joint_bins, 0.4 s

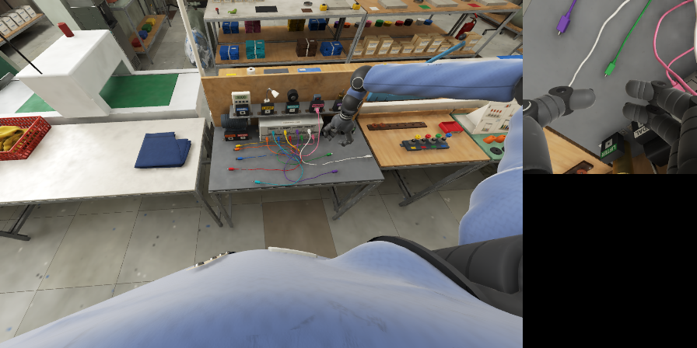R joints 90 53 -113 94 -68 -7 89, 765 -466 138, 4 -9 -100, 75 66 -3, 32, tips 0 -28 159, 15 27 160, -15 27 160. Torso joints 878. Base. Camera 125 -13 878, 52 -3 -85, -6 -100 0

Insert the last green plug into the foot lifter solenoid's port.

105 118 133 111 135 118 176 55 128 128 128 128 128 128 128 128 128 128 128 128 128
